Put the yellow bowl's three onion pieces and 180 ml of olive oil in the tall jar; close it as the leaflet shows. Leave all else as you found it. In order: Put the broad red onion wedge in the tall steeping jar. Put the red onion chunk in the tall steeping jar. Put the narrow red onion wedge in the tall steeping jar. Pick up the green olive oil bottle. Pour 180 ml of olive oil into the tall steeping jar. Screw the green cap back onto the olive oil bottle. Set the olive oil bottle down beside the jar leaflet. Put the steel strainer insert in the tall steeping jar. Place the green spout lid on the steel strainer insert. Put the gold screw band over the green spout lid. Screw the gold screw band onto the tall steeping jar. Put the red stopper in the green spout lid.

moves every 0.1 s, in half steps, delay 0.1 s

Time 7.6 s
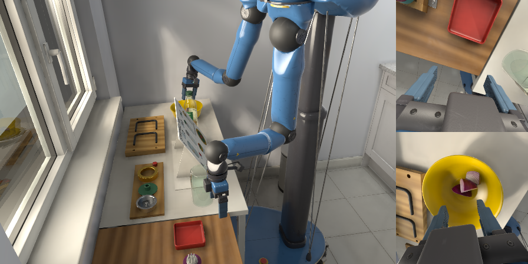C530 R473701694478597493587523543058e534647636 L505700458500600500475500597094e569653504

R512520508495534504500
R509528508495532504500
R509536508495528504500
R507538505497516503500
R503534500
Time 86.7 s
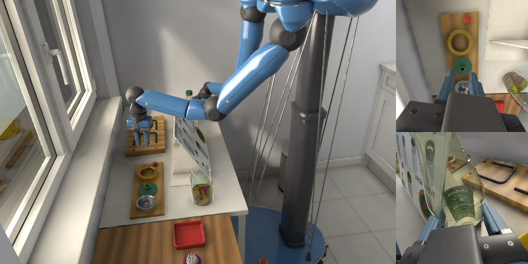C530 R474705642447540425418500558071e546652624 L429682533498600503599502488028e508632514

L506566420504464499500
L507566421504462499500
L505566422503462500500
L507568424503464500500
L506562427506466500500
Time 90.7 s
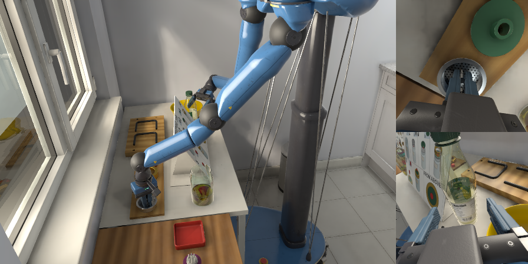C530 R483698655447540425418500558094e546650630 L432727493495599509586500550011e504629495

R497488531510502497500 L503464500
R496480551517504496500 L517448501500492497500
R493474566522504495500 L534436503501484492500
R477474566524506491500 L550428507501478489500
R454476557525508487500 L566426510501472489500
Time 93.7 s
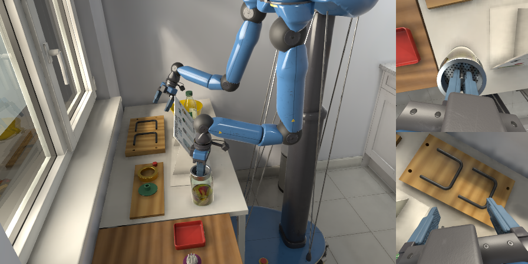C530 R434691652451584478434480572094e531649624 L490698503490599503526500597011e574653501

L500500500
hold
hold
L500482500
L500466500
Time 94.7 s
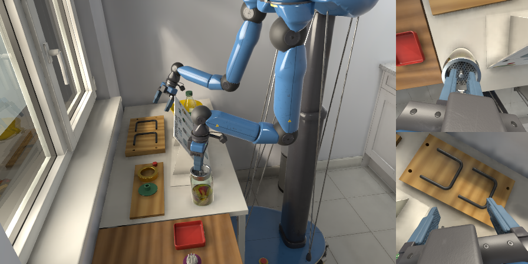C530 R434691652451584478434480572094e531649624 L486689503490599503525500597023e569653501

L409522513500494497500
L405534517500494497500
L406542519502492496500
L407546520502492496500
L409550522503492497500
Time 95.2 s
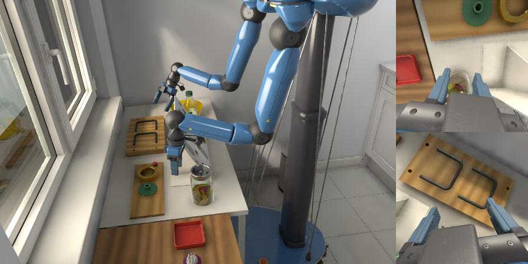C530 R434691652451585478434480572094e531649624 L463696507493600503519499598046e545651502

L410552523502492499500
L413552526500488500500
L418550530498484504500
L426546530496482508500
L445534525498486510500
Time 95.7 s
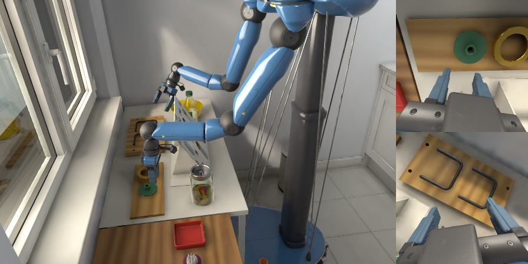C530 R434691652451585478434480572094e531649624 L438710514495600502508498600046e520641506

L466522518498490507500
L485512510498494504500
hold
L502500499501500502500
hold
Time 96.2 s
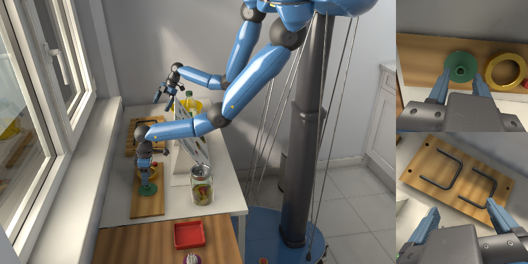C530 R434691653451585478434480572094e531649624 L429716519490599500500500600046e511635509

L502502499
L500510497
L500520497
L502530499
L502536499
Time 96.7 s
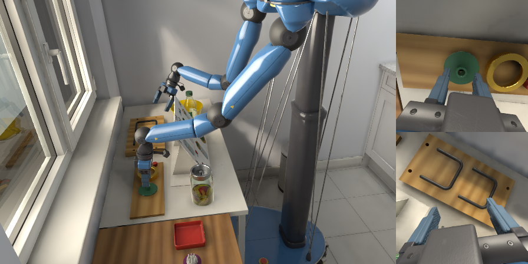C530 R434691652451584478434480572094e531649624 L429718518490599500500500600046e511635508

L499532498
L500524500
L498512501
hold
L500498500
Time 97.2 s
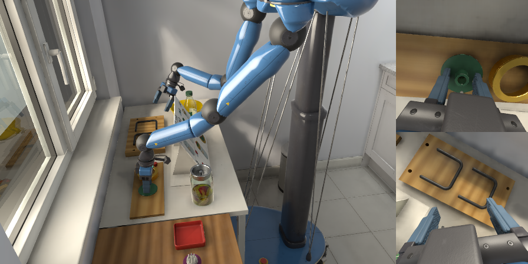C530 R434691652451585478434480572094e531649624 L429726518490599500500500600046e506631509

L503500500500500500495
hold
hold
hold
hold
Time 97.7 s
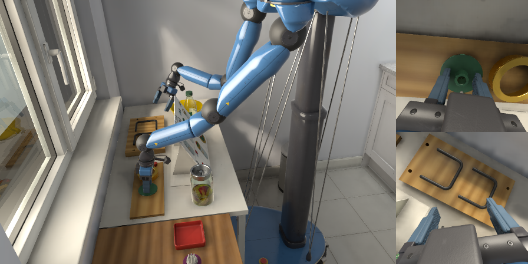C530 R434691652451584478434480572094e531649624 L430726518490599500500500600046e506631509

L500498500500500500495
hold
L500500500500500500495
hold
L500498500500500500495
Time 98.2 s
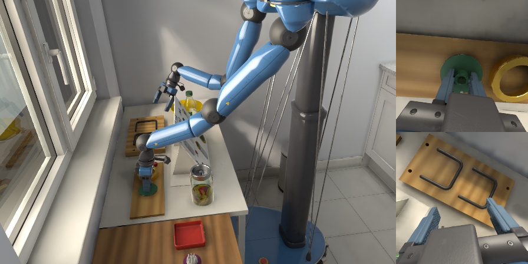C530 R434691652451584478434480572094e531649624 L430726518490599500500500600031e506631509

hold
L502500499500500500495
hold
L500500500500500500495
L500500500
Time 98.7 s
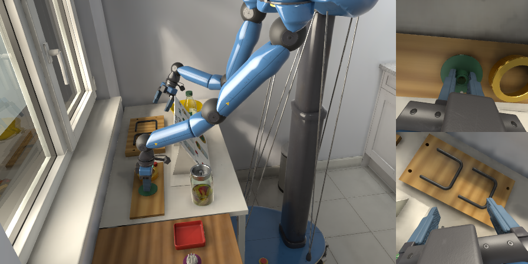C530 R434691652451584478434480572094e531649624 L430726518490599500500500600025e506631509

L500500500500500500504
hold
hold
R497502484502496499500 L500486500
R493506467503492495500 L502468499
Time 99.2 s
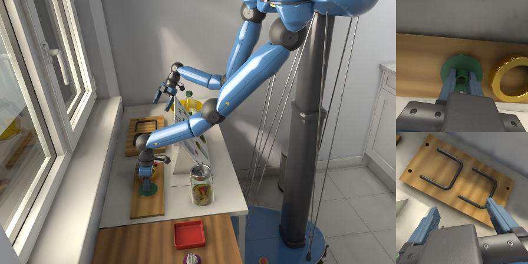C530 R434691652451584478434480572094e531649624 L429726518490599500500500600025e506631509

R489512444505486488500 L514448491
R484514425508480485500 L528434484
R482516410510476484500 L543428477502500499500
R484518404509476482500 L557426471
R486518399508476485500 L564428470
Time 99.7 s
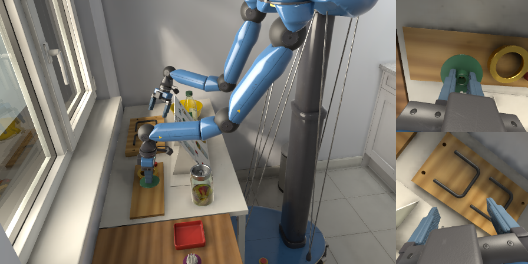C530 R430695636464591477421484560094e526647620 L435711515490599501500499600025e520641506

R489516400510478487500 L568430472
R492516400510480487500 L573432475
R492516400508480488500 L577438480500498500500
R493516399508478488500 L584444485500496500500
R493514399508480488500 L588452486498496501500
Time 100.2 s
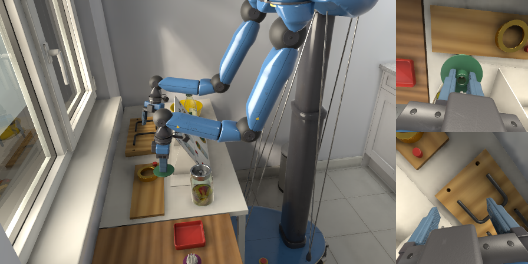C530 R427700607482596480409492541094e517645612 L454691508489599501499499600025e539649503

R496514404508480488500 L593464487
R495512413508482491500 L596478487
R496508433506486492500 L592496488500500497500
R498506457503490495500 L583510490500502497500
R499502480 L565514493500504497500
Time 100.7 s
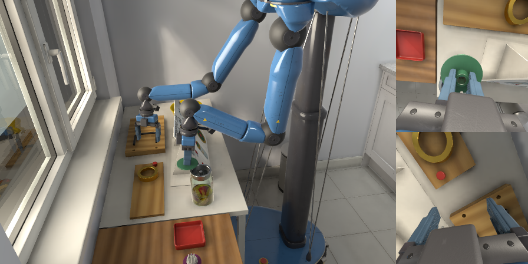C530 R425704583496599486403499524094e506638602 L479683504488599500498500600025e561653501

L544510497
R500500500500500500500 L521506500
L506502500
R500500500
hold
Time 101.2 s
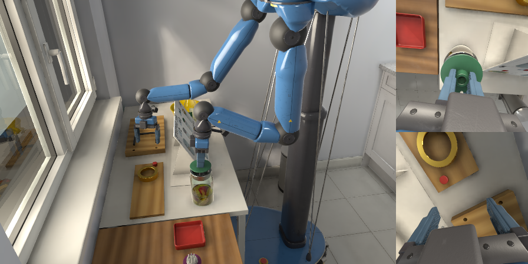C530 R425704580497599486402500522094e505637601 L490686503490599500500500600025e572653501

hold
L500508500
L500518497
L500520497
L500518500500500500512
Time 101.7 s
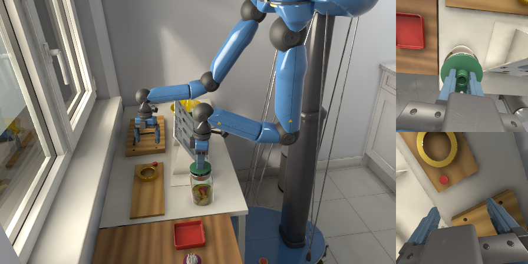C530 R425704580497599486402500522094e505638601 L490688502490599500500500600025e572653501

L500512500
hold
hold
hold
hold
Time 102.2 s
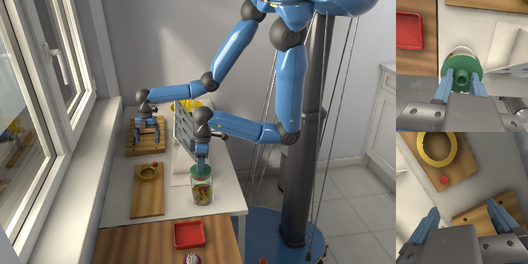C530 R425704580497599486402500522094e505638601 L490690502490599500500500600037e573653501

hold
hold
L500486500
L501472502
L506460500500498506500
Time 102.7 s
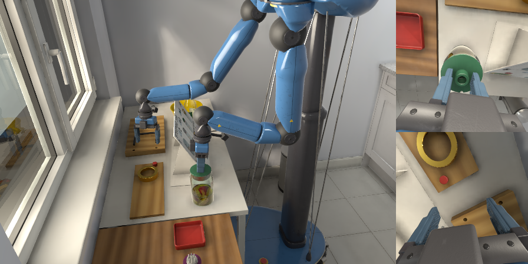C530 R425704580497599486402500522094e505638601 L490689502490599500500500600037e572653501

L510456502499494514500
L513462503499492517500
L515470503498490520500
L513480503499492517500
L508488501501494510500
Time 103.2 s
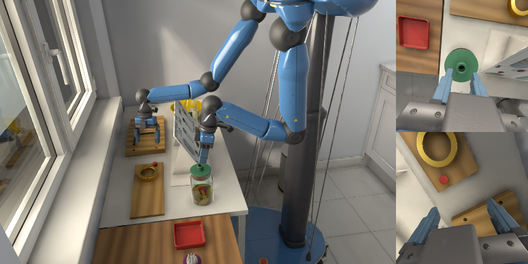C530 R425704580497599486402500522094e505638601 L492679503477597498494500600037e579652501

L503494500
hold
hold
hold
L500500500498500501500 B500500501
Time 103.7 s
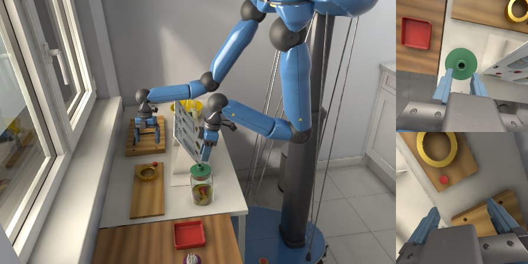C530 R425705580497599486402500522094e505638601 L493677503473596498491500600037e583652501

B498500511
B496500529
B493500544
B492500550
B493500547
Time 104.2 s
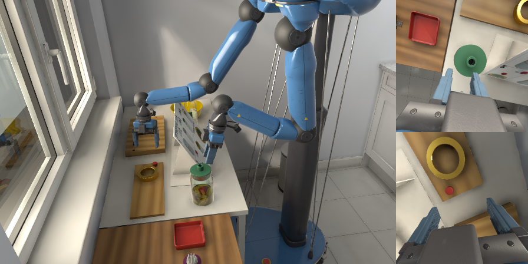C530 R425705568498599486401500514094e503638595 L499678497473596495483500599037e589652501

B495500535
L500500503 B498500516
hold
hold
hold
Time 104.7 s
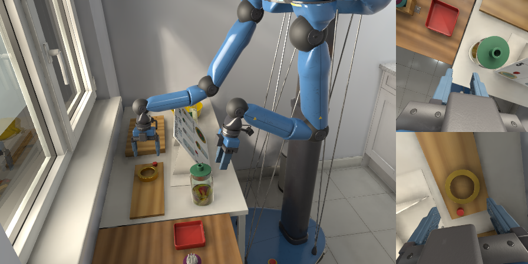C530 R427704551499599486400500503094e502638586 L509678488473596492473500596037e597652502

hold
hold
hold
hold
hold
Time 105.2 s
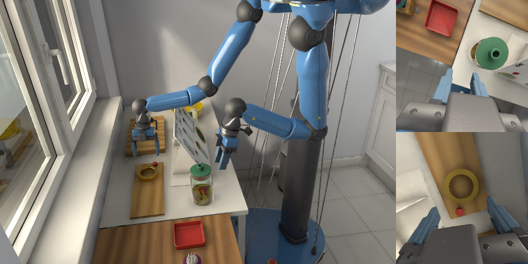C530 R427704552499599486400500503094e502638587 L508678488473596492473500596037e597652502

hold
R500506500502506499500 L502508506500502506540
R500514500504512499500 L506518510499506511540
R502532499506518500500 L511532517498510520540
R504550499507524499500 L514542522498512528540
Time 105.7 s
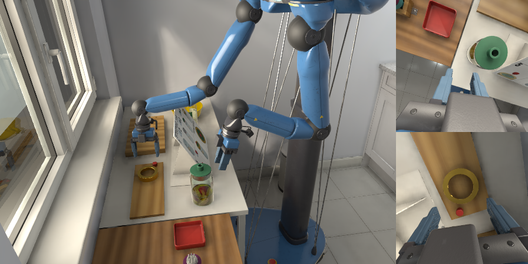C530 R427706552500599487400501508094e502637586 L509680490469595493475500597037e602651503

R507550499507522499500 L512546527497514531540
R506538498506514500500 L506550529497516534540
R502520499503508500500 L493556529496516535530
R500506500 L482562528494514536500
L474562525494514534500
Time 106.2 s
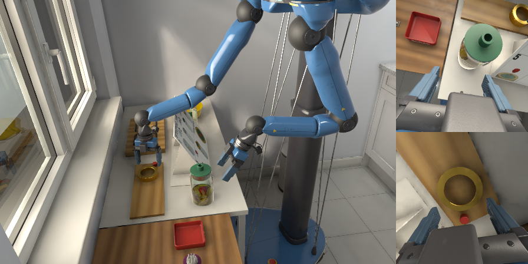C530 R428717551498600493403500524094e500635584 L510693497443582496489497599092e624642501

L471560524494512531500
L475546521496510524500
L484530516497508515500
L492514506
hold
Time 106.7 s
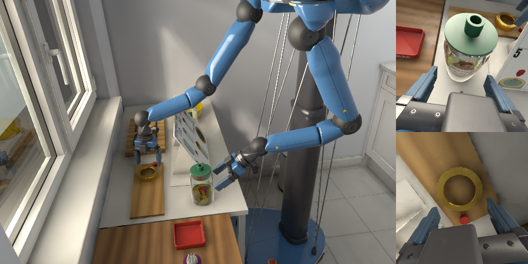C530 R428717551498600493403500524094e500635584 L504707503424565500500500600094e623642496

L501500502501500502500
hold
L500500500
hold
R500500500500498500500
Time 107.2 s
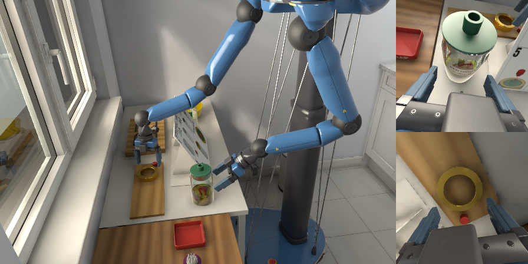C530 R428717551498600493403500524094e500635584 L504708503423564500500500600094e623642496

R499506498500494500500
R497514500500490500500
R497526500500490500500
R497538500500490500500
R500540500
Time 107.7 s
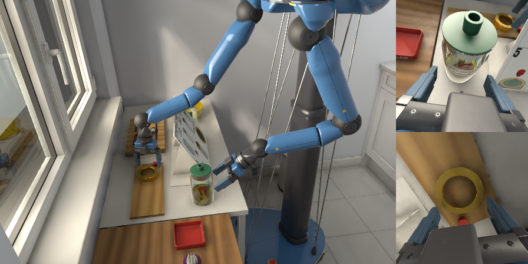C530 R427721551499600493402500518094e497633583 L504708503423564500500500600094e623642496

R498532501
R500518500
hold
hold
R500498500500500500496
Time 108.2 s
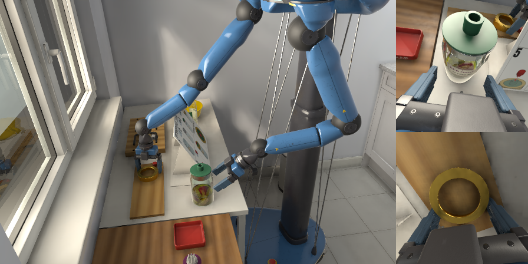C530 R427728551499600493401500516094e491628581 L503708503423564500500500600094e623642496

hold
hold
hold
R500500500500500500496
hold
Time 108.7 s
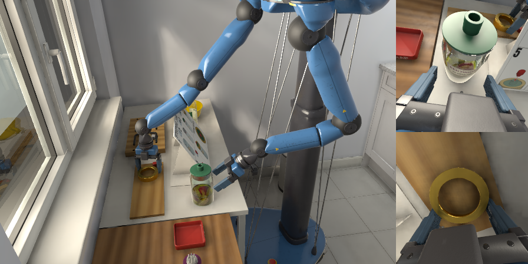C530 R427728551499600493401500516090e491627581 L503708503423564500500500600094e623642496

R500500500500500500496
hold
hold
R500482500
R499462496
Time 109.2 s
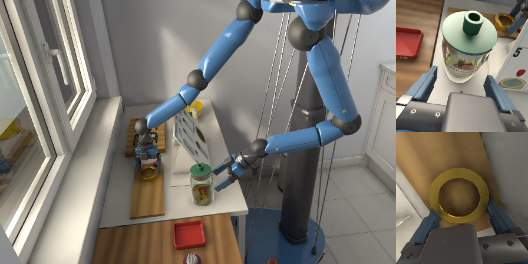C530 R427728551499600493401500516090e491627580 L504708503423564500500500600094e623642496

R500444479
R498428457500498500500
R497420440
R499420428498498501500
R514422426498496501500
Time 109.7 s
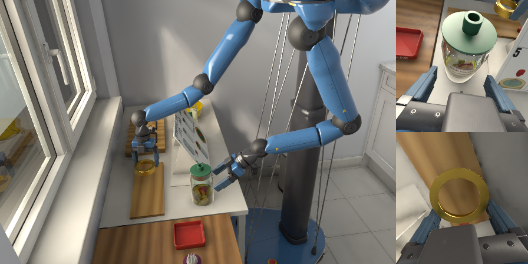C530 R427711543499600493401500515090e497632579 L504708503423564500500500600094e623642496

R529424429496498501500
R547426437494500500500
R560430444493498501500
R570434449493498501500
R576438454492500499500
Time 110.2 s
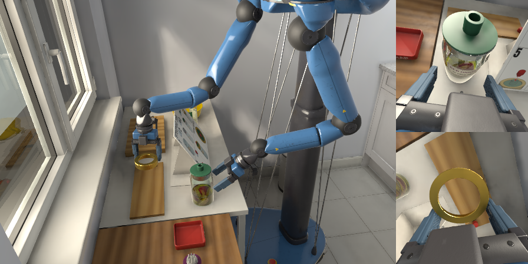C530 R436690524497599489401499513090e505635574 L503708503423564500500500600094e623642496

R582444457492500499500
R587450461493498501500
R593456464494498500500
R598466467496496498500
R600488476502492499500
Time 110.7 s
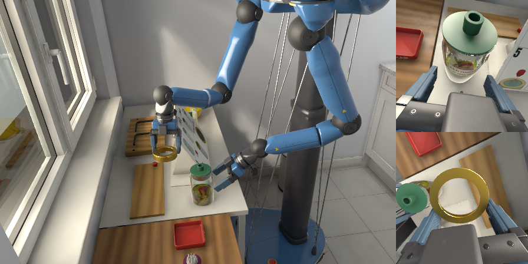C530 R459675512496598482401499512090e517642574 L503708503423564500500500600094e623642496

R599510485507490499500
R591534497512490498500
R579550507513488497500
R556544508510490497500
R536530506509494498500
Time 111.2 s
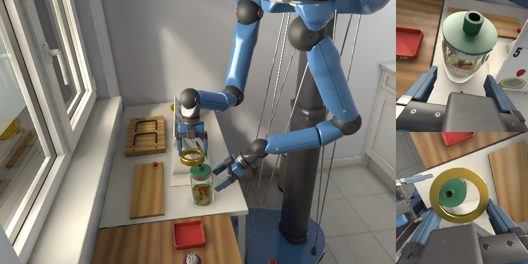C530 R485679509499599489400499503090e530647576 L504708503423564500500500600094e623642496

R517514504
hold
hold
hold
R500500500
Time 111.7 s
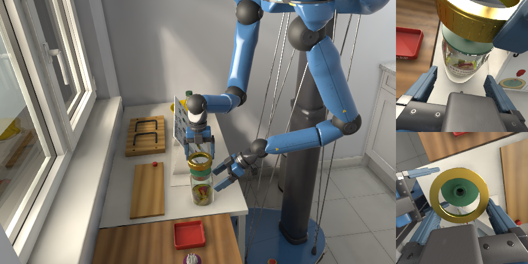C530 R490683510500600493400500500090e533648577 L503708503423564500500500600094e623642496

R500506500
R500516500
R500526500
R499528498
R499526498
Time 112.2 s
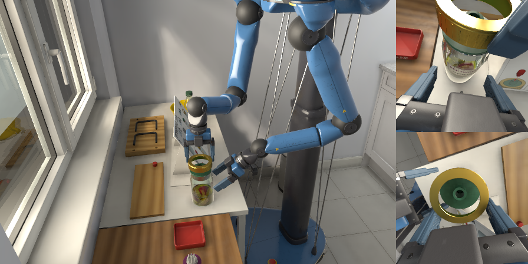C530 R490687509500600493400500500090e533648578 L504708503423564500500500600094e623642496

R502522499
R503518500
R503516500
R501512502500500500510
hold
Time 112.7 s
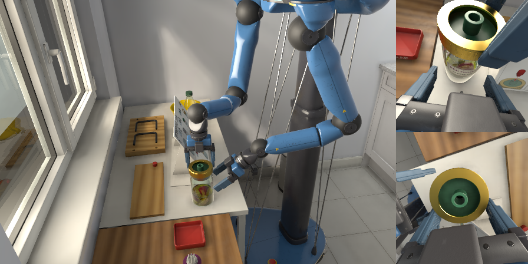C530 R490693509500600493400500500090e534648579 L504708503423564500500500600094e623642496

hold
hold
hold
hold
hold
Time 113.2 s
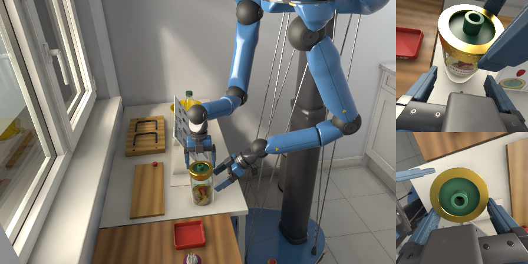C530 R490694509500600493400500500094e534648579 L504708503423564500500500600094e623642496

hold
R500486500 L489510499
R500474500 L476520499
R500468497 L472522500
R500470494 L472522500
